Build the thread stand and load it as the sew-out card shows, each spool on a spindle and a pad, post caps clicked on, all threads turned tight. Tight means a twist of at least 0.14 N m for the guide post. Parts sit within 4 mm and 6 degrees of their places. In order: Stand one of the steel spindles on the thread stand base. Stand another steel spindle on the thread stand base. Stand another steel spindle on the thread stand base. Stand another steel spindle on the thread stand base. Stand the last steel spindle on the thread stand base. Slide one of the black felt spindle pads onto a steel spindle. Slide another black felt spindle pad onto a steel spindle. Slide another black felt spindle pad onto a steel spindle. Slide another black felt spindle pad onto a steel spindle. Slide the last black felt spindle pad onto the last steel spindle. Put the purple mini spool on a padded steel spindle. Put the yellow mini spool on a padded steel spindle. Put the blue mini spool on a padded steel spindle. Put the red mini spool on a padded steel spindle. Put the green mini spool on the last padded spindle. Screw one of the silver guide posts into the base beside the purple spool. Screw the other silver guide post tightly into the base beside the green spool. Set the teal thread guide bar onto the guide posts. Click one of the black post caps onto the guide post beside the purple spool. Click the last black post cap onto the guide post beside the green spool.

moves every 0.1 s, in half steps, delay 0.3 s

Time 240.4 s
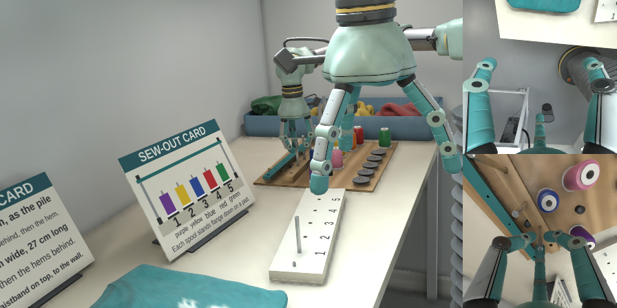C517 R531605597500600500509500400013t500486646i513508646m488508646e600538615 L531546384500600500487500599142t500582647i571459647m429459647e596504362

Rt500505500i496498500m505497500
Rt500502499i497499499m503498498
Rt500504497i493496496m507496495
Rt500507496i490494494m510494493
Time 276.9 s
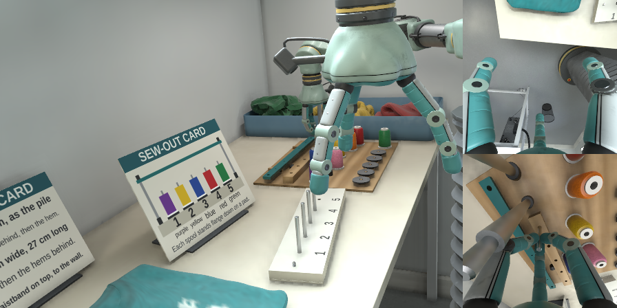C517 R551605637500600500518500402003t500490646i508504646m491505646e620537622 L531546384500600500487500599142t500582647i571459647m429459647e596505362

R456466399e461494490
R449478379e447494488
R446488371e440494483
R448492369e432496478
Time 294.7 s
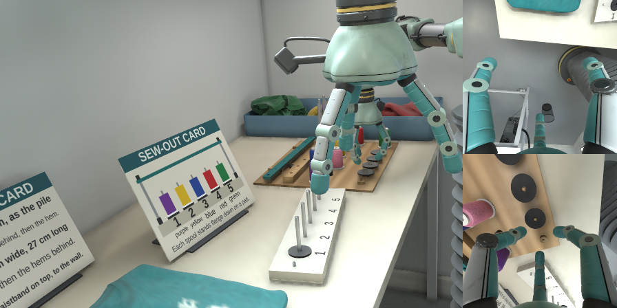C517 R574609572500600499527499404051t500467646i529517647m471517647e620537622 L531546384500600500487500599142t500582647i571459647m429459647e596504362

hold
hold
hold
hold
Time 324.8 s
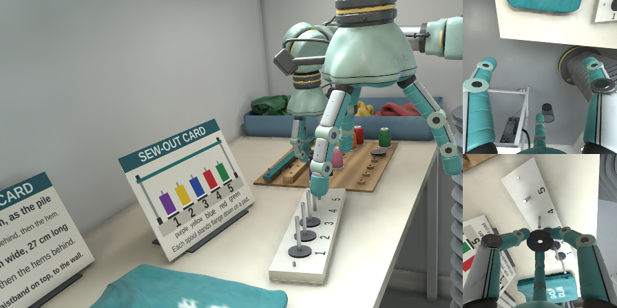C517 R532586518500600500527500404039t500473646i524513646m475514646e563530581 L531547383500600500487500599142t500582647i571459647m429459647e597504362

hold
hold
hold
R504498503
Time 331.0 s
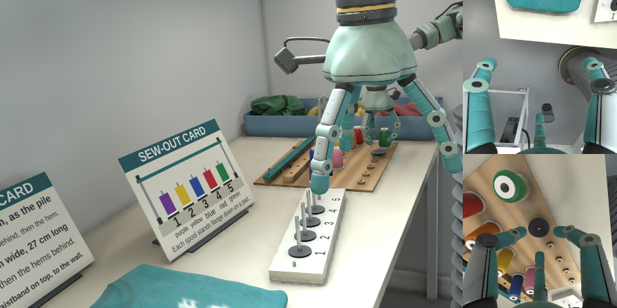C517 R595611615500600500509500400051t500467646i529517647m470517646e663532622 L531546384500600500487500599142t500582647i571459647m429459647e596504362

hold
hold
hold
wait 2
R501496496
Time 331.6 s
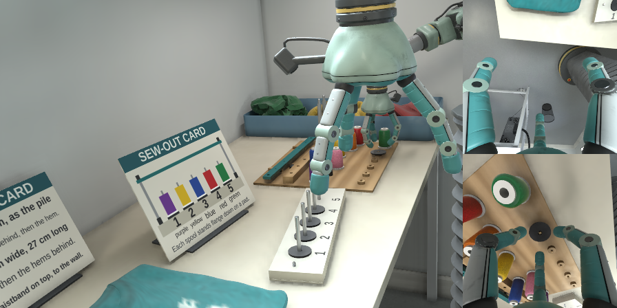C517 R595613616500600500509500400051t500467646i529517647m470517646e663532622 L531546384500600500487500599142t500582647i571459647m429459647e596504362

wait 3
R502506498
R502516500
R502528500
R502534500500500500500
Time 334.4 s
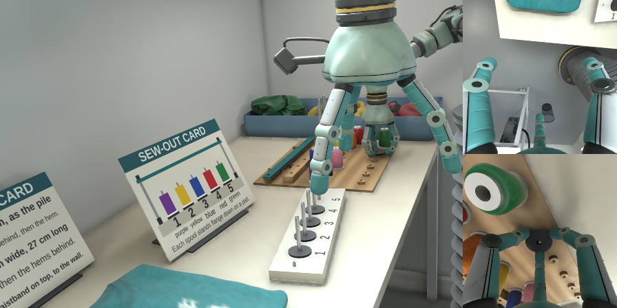C517 R595621616500600500509500400039t500472646i523513646m475514646e660534623 L531546384500600500487500599142t500582647i571459647m429459647e596504362

R473454462
R455450435
R438452410
R432454399
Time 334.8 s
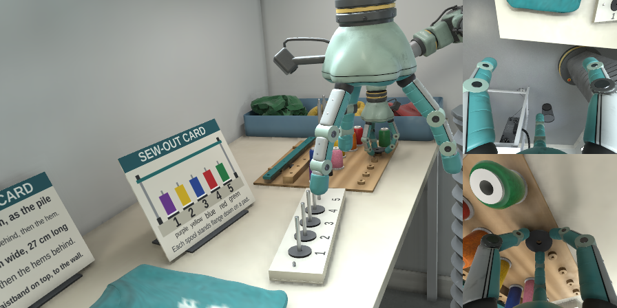C517 R594618615500600500509500400039t500472646i523513646m475514646e660534622 L531546384500600500487500599142t500582647i571459647m429459647e596504362

R429454395
R429454393
R427454392
R427454394
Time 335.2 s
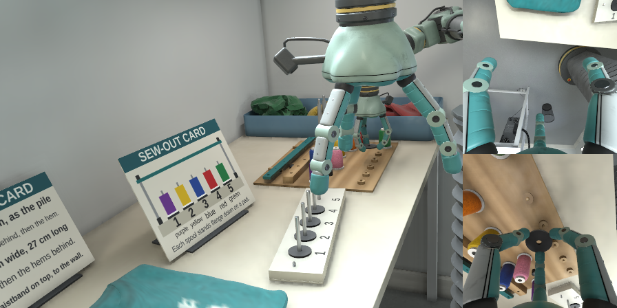C517 R584610600500600500509500400039t500472646i523513646m475514646e650534624 L531546384500600500487500599142t500582647i571459647m429459647e596504362

R427454392
R427456392
R427456392
R427456394e364492452 Le495504503
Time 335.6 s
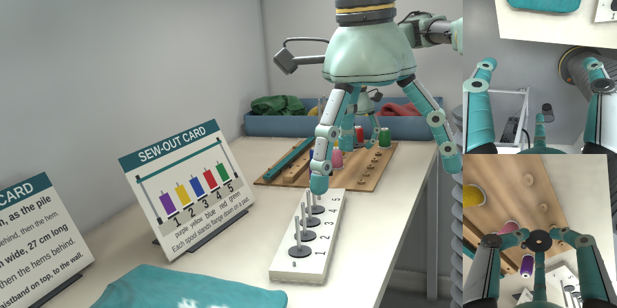C517 R571603582500600500509500400039t500472646i523513646m475514646e630535624 L531546384500600500487500599142t500582647i571459647m429459647e596504362

R427454394
R429454395
R429454395
R429456395
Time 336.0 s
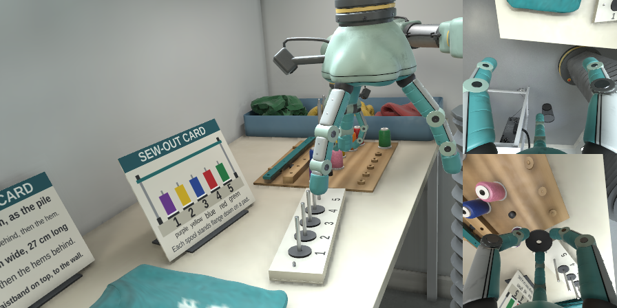C517 R558596564500600500509500400039t500472646i523513646m475514646e607536618 L531546384500600500487500599142t500582647i571459647m429459647e596504362

R432458399
R437464406
R454478429
R469494451t500505498i493497498m506495498
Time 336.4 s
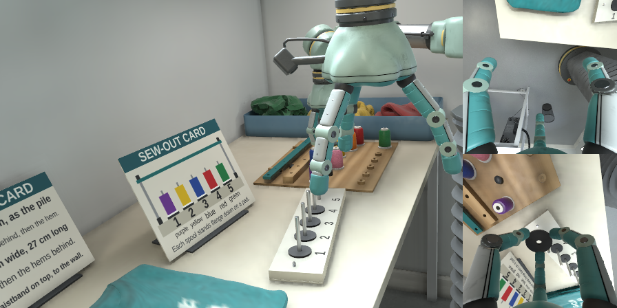C517 R545589546500600500509500400039t500472646i523513646m475514646e587533606 L531546384500600500487500599142t500582647i571459647m429459647e596505362

hold
R495502491
hold
hold
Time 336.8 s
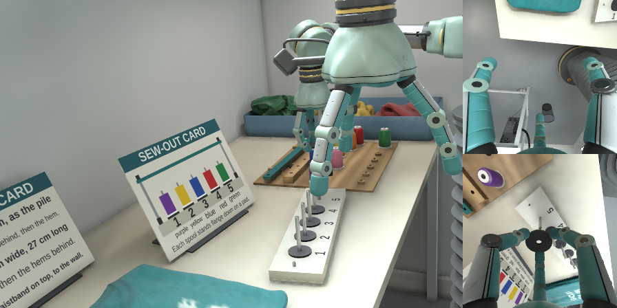C517 R537585534500600500509500400039t500472646i523513646m475514646e574531595 L531547383500600500487500599142t500582647i571459647m429459647e596505362

hold
R504516501
R506536501
R506554501
R506558501
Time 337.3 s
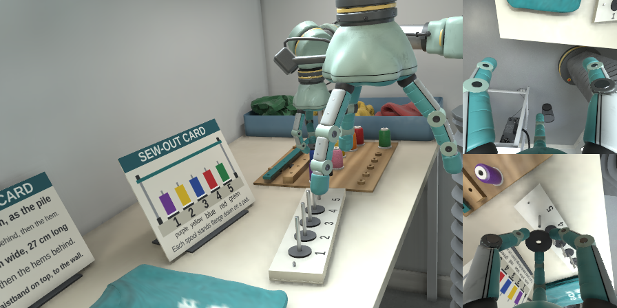C517 R537586533500600500509500400039t500472646i522513646m474514646e573531594 L531546383500600500487500599142t500582647i571459647m429459647e596505362

R504550501i495497498m507497498
R504540501
R502526500
R502520500
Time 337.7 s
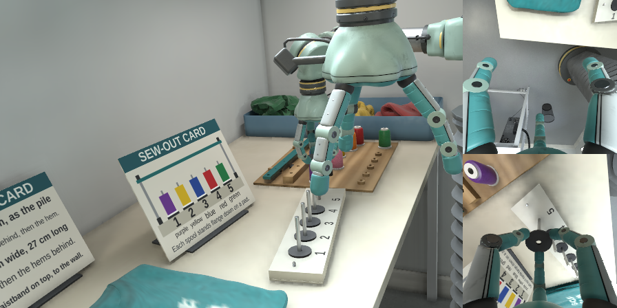C517 R537592533500600500509500400039t500472646i522513646m474514646e573535594 L531546383500600500487500599142t500582647i571459647m429459647e596505362

R502524500
R502532500
R502548500
R502560500
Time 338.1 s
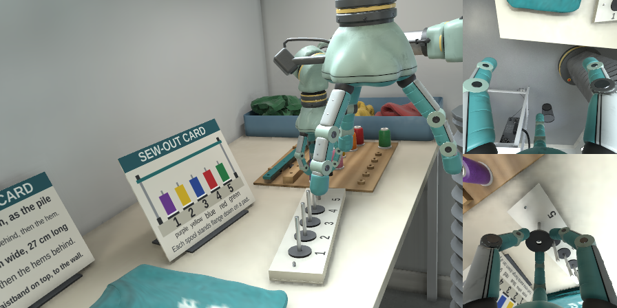C517 R537600534500600500509500400039t500473646i523513646m475514646e573539594 L531546383500600500487500599142t500582647i571459647m429459647e596505362

R502564500
R502558500
R502544498e495518491
R502530500e497512493
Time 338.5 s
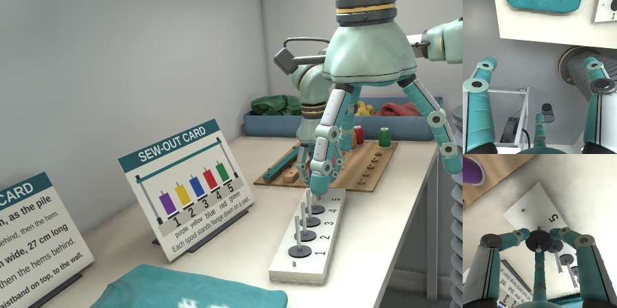C517 R537606534500600500509500400039t500473646i523513646m475514646e573543594 L531546383500600500487500599142t500582647i571459647m429459647e596505362

hold
R502504500
hold
hold
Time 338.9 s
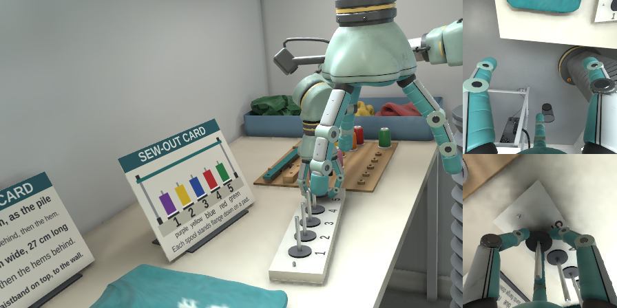C517 R537616533500600500509500400039t500473646i523513646m475514646e573547593 L531546384500600500487500599142t500582647i571459647m429459647e596505362

R502496500t500504499i496498499m506497499
R502492500t500501500i499499500m502499500
R502476500t500499500i501500500m499500500
R502458500t500498500i502501500m498501500
R502428500t500497500i503502500m497502500
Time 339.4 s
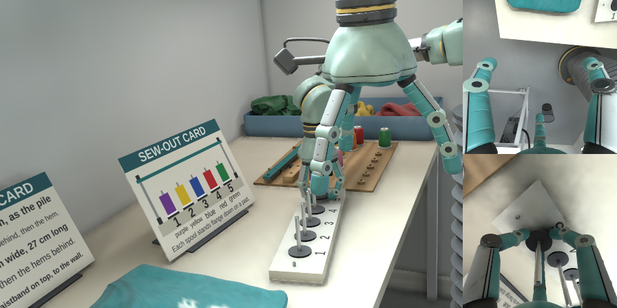C517 R537617533500600500509500400039t500472646i523513647m474515646e573547593 L531546383500600500487500599142t500582647i571459647m429459647e596505362

R503406505t500496500i503502500m497502500
R505400523i504503500m498501500
R507414548
R510450582t500499500
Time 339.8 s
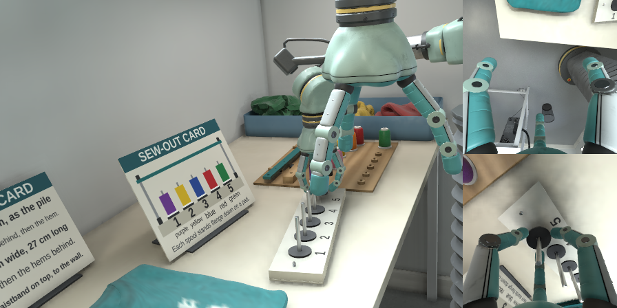C517 R537609534500600500509500400045t500469646i526515647m472516647e573544594 L531546383500600500487500599142t500582647i571459647m429459647e596504362

R514484609t500499500
R516506628
R515514632
R514516623
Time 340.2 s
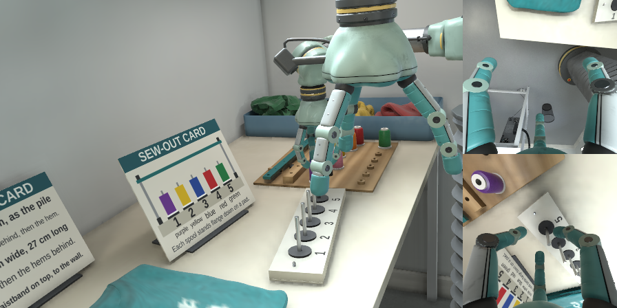C517 R538597542500600500509500400051t500467646i529517647m471517647e578537599 L531546383500600500487500599142t500582647i571459647m429459647e596504362

R514518611
R512520583
R508520554
R504514527
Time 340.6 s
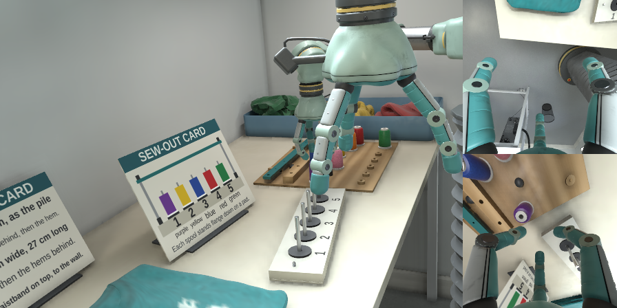C517 R540599564500600499509499400051t500466646i529517647m471517647e592537610 L531546384500600500487500599142t500582647i571459647m429459647e596505362

hold
R502500502
hold
hold
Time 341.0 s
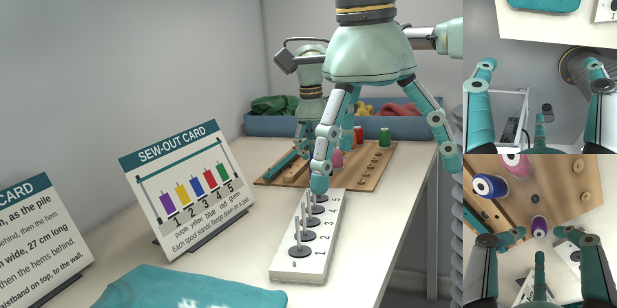C517 R541603574500600500509500400051t500466646i529517647m471517647e599537614 L531546384500600500487500599142t500582647i571459647m429459647e596505362

hold
R502508498t500503500i498498500m503499500
R502522498i495497499m505498499
R502538498i498499500m502499500
R502544498t500503499i496498499m504498499
R502542498t500500501i501500500m499500500
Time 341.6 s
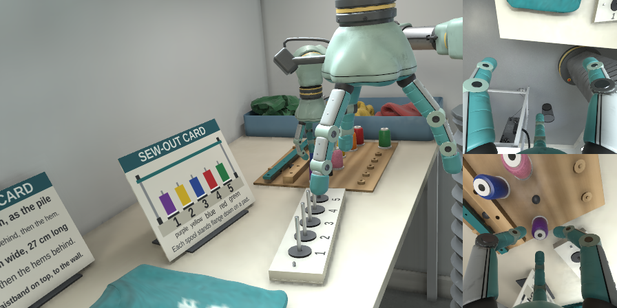C517 R541603574500600500509500400050t500467646i529517647m471516647e599537614 L531546384500600500487500599142t500582647i571459647m429459647e596505362

R502534498t500499500
hold
hold
R500500500
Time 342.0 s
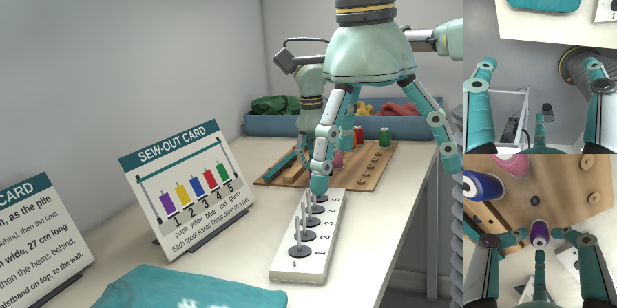C517 R541610574500600500509500400043t500470646i525515646m475515646e599540614 L531546384500600500487500599142t500582647i571459647m429459647e596505362

hold
hold
R502496498
Rt500504500i496498500m504498500
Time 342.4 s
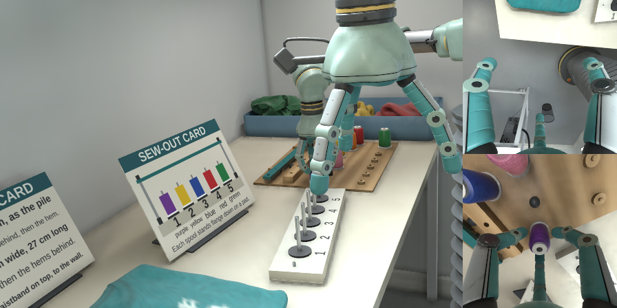C517 R541613574500600500509500400046t500469646i527515646m473515646e598541614 L531546384500600500487500599142t500582647i571459647m429459647e596505362

R502498498
Rt500504500i496498500
Rt500504500i496498500m504498500
Rt500504500i496498500
Rt500504500i496498500m504498500
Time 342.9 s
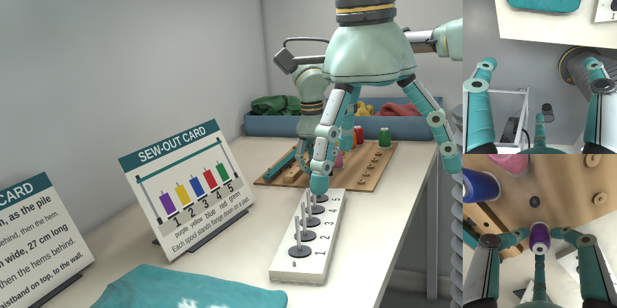C517 R541613574500600500509500400040t500471646i524514646m476514646e598541614 L531546384500600500487500599142t500582647i571459647m429459647e596505362

Rt500501500i498499500m501499500
Rt500504499i494497498m506497498
Rt500507497i490494495m510495495
Rt500508497i489494495m511494495
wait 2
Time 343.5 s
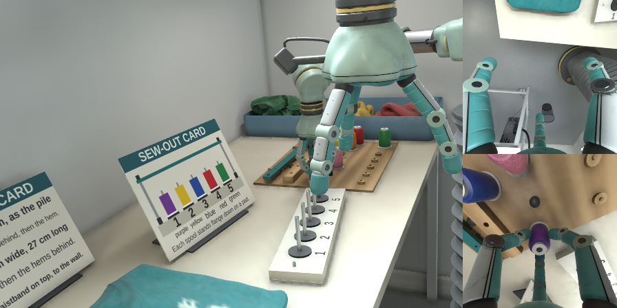C517 R541613574500600500509500400034t500475647i521512647m478512647e598541614 L531546384500600500487500599142t500582647i571459647m429459647e596505362

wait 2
R501488496
R499474492
R490460470e472484486
R480454443500498500500
R468450414
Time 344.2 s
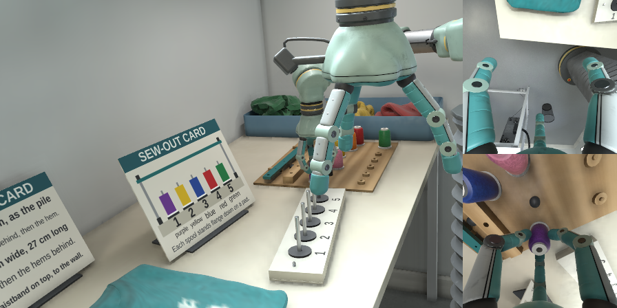C517 R541613574500600500509500400032t500476646i521512646m479512646e598541614 L531546384500600500487500599142t500582647i571459647m429459647e596505362

R463450397
R458450387500498500500
R459452383500496500500
R459452383
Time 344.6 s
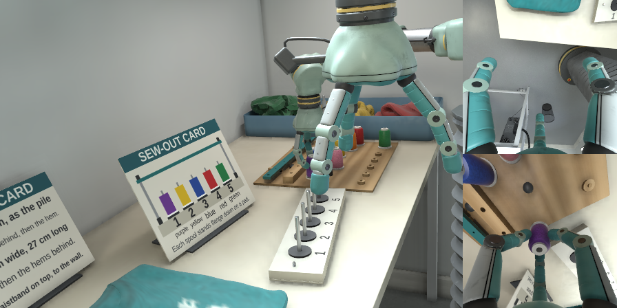C517 R538607566500600500510500400032t500476646i521512646m479512646e592538610 L531546384500600500487500599142t500582647i571459647m429459647e596505362

R461452383500496500500
R465452384
R467450382
R471452381500496502500
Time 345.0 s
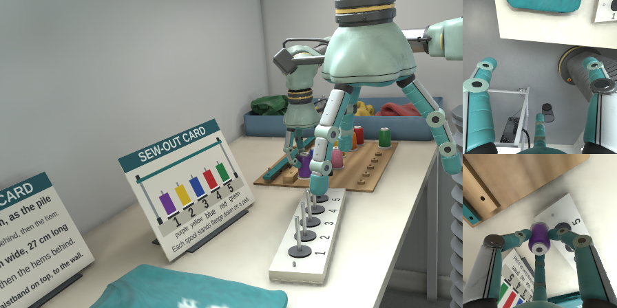C517 R531599547500600500511500401032t500476646i521512646m479512646e578536599 L531546384500600500487500599142t500582647i571459647m429459647e596505362

R473452379
R477452379500496500500
R479452380
R484452378498496500500
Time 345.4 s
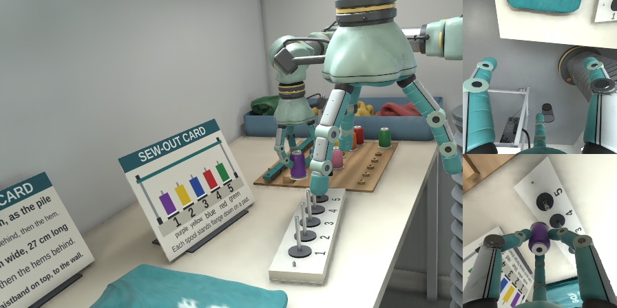C517 R524591526500600500513500401032t500476646i521512646m479512646e565533584 L531546383500600500487500599142t500582647i571459647m429459647e596505362

R488452377
R490452377500496502500
R491452379
R491454381500498502500
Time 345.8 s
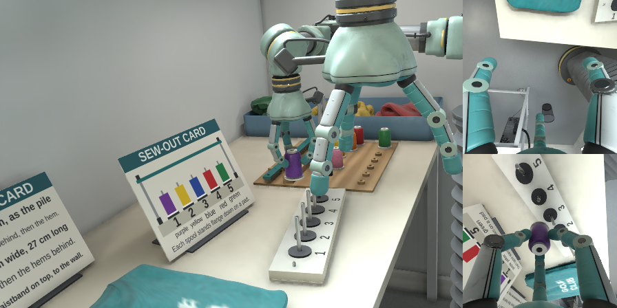C517 R520583506501600500515500401032t500476646i521512646m479512646e556528566 L531546383500600500487500599142t500582647i571459647m429459647e596505362

R492458390
R495470408498498500500
R497486437
R499498464
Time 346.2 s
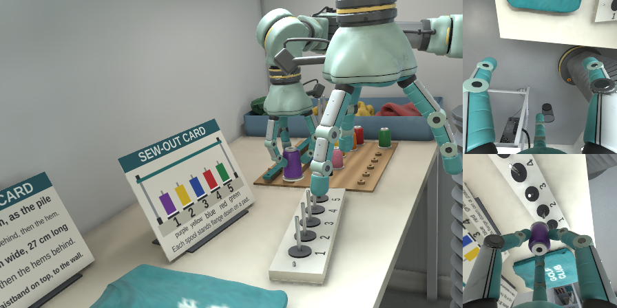C517 R518576484500600500517500401032t500476646i521512646m479512646e551523546 L531546383500600500487500599142t500582647i571459647m429459647e596505362

hold
R501500496500500502500
R502498502
hold
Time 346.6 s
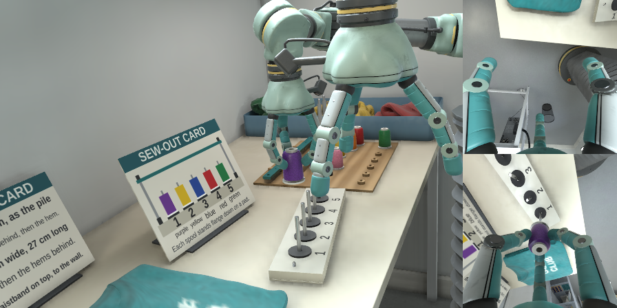C517 R517572471501600500517500402032t500476646i521512646m479512646e551520533 L531547383500600500487500599142t500582647i571459647m429459647e596505362

hold
hold
hold
R503498507
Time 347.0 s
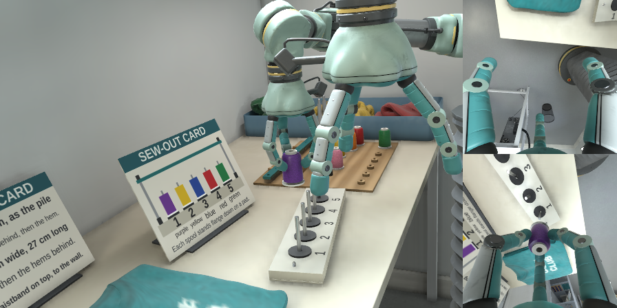C517 R517573470500600500517500402032t500476646i521512646m479512646e551520532 L531546383500600500487500599142t500582647i571459647m429459647e596505362

hold
hold
hold
hold
R504516503
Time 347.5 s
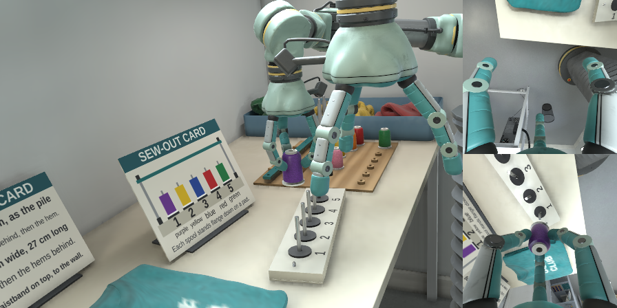C517 R517573471500600500517500402032t500476646i521512646m479512646e551520533 L531546383500600500487500599142t500582647i571459647m429459647e596505362

R504538503
R504562503
R504572503
R504568503
R504556503
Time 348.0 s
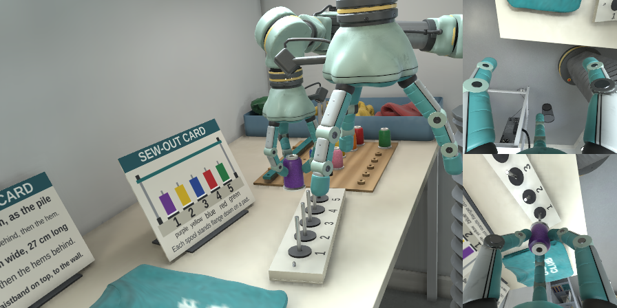C517 R517577471500600500517500402032t500476646i521512646m479512646e550522533 L531546383500600500487500599142t500582647i571459647m429459647e596505362

R504538503t500508496i490494495m509495496
R504526503
R504520503
R502524502
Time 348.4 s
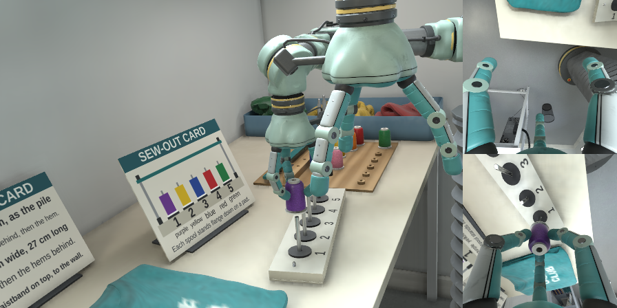C517 R517588471500600500517500402032t500476646i521512646m479512646e550530534 L531547383500600500487500599142t500582647i571459647m429459647e596505362

R502538502
R502552502
R502564502
R502566502
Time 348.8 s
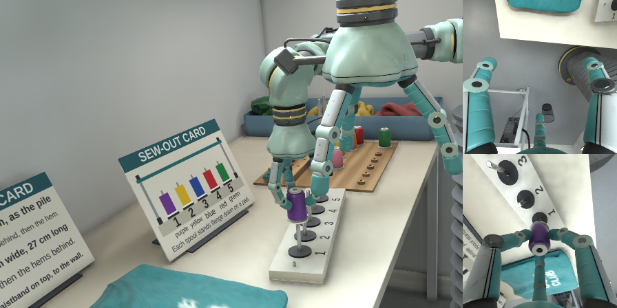C517 R517592471500600500517500402032t500476646i521512646m479512646e549533534 L531546383500600500487500599142t500582647i571459647m429459647e597505362

R502554502
R502538502
R504524503
R504514503
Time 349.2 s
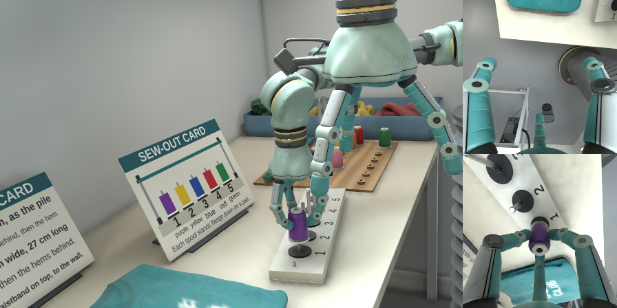C517 R517604471500600500517500402032t500476646i521512646m479512646e550540534 L531546383500600500487500599142t500582647i571459647m429459647e596505362

hold
hold
hold
hold
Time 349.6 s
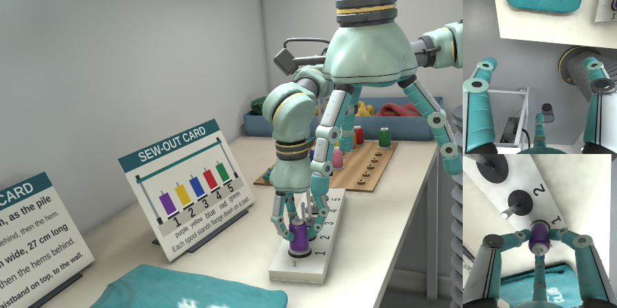C517 R517608471500600500517500402032t500476646i521512646m479512646e550544534 L531546383500600500487500599142t500582647i571459647m429459647e596505362

R502496502t500504499i494497498m505497498
R502490502t500501500i499500500m501500500
R502474502t500499500i501501500m499501500
R503456505t500498500i502501500m498501500
R508434517t500496500i503501500m497502500
R515422537
R526436573i503502500m497502500
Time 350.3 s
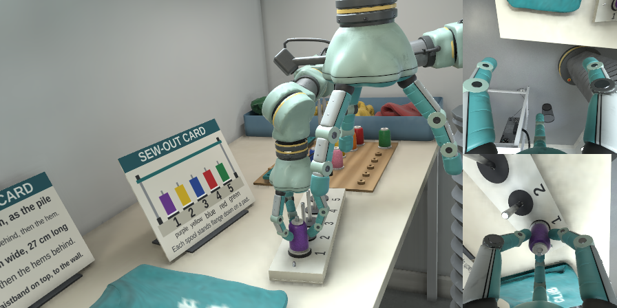C517 R517607471500600500517500402034t500475646i522513647m478513646e550543534 L531546383500600500487500599142t500582647i571459647m429459647e596505362

R535462606500502500500t500498500i503502500
R544486630
R545494636500502498500
R547498636500502498500
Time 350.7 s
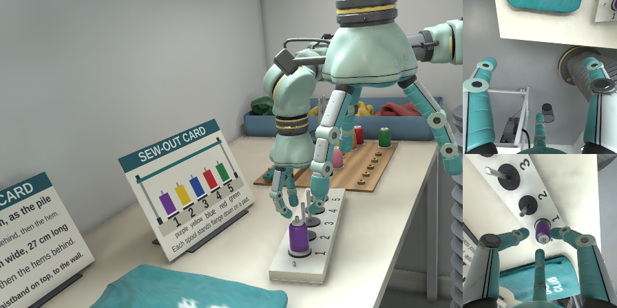C517 R519596476499600500517500402041t500471646i524514647m475514646e550536540 L531547383500600500487500599142t500582647i571459647m429459647e596505362

R547498634t500499500
R547498634500502498500
R547496634
R547498634500502498500
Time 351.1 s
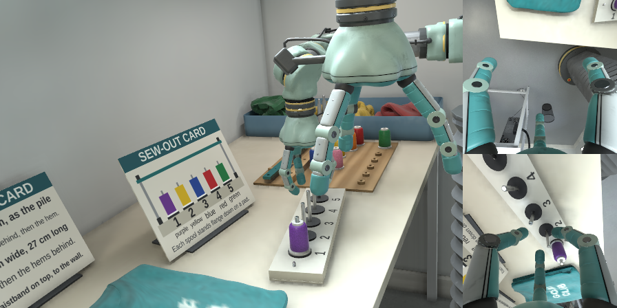C517 R526595498499600500516500401045t500470646i527515647m474515646e554535563 L531546383500600500487500599142t500582647i571459647m429459647e596505362

R547498634500502500500
R545498634502504500500
R545498634
R545496634
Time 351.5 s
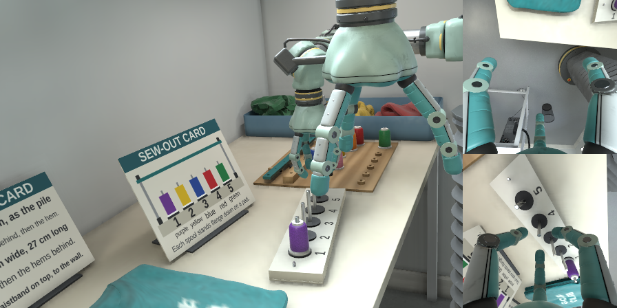C517 R533595521500600499515500401045t500469646i527515647m474515646e565535584 L531546383500600500487500599142t500582647i571459647m429459647e596505362

R547498634500502498500
R547498634
R545498632500502500500
R545496632500502500500
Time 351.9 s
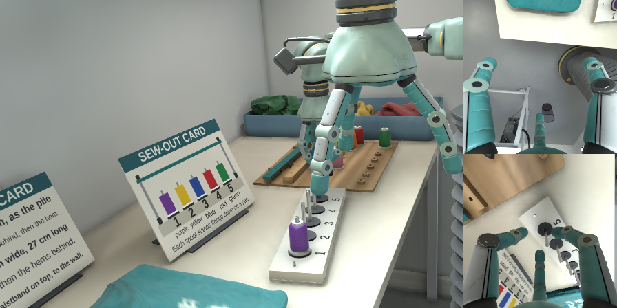C517 R541595544499600500514500401045t500469646i527515647m474515646e581535602 L531546384500600500487500599142t500582647i571459647m429459647e596505362

R545496632
R547496634502504500500
R547498632
R545498632
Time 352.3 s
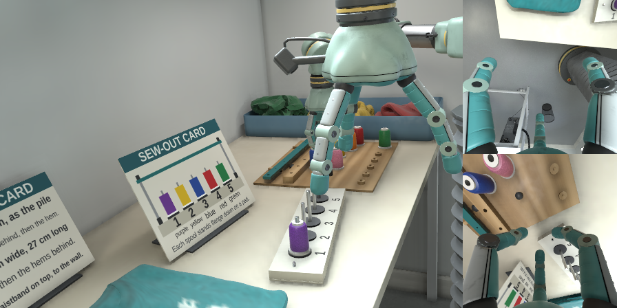C517 R548595567500600499513499401045t500469646i527515647m474515646e601535615 L531546384500600500487500599142t500582647i571459647m429459647e596505362

R545498632500502498500
R545498634
R545502632
R543514622502502500500e560506507
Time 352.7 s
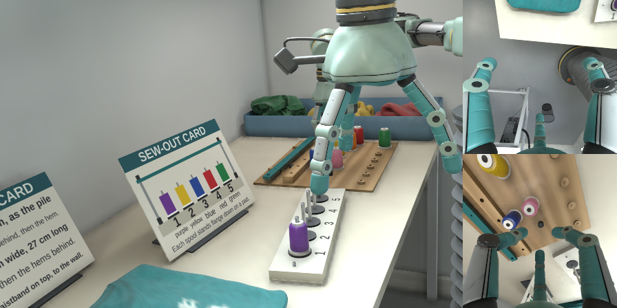C517 R556595590500600500511500401045t500469646i527515647m474515646e619535622 L531546384500600500487500599142t500582647i571459647m429459647e596505362

R539528607e546508505 Le495504503
R529538575
R516538541
R508528513
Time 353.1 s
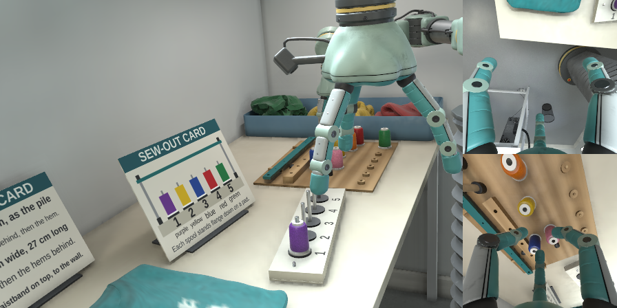C517 R563596613500600499510499401045t500469646i527515647m474515646e633535624 L531546384500600500487500599142t500582647i571459647m429459647e596505362

R504512503
hold
hold
hold
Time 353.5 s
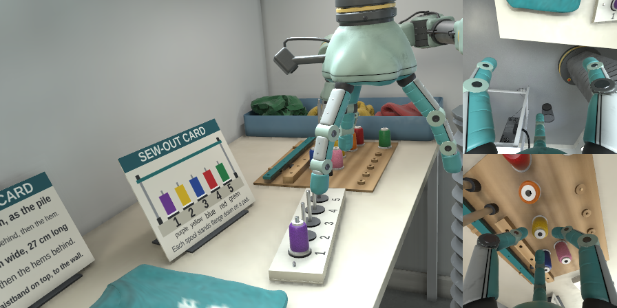C517 R567602623500600500510500400045t500469646i527515647m474515646e637536624 L531546384500600500487500599142t500582647i571459647m429459647e596505362

hold
hold
R501496494
hold
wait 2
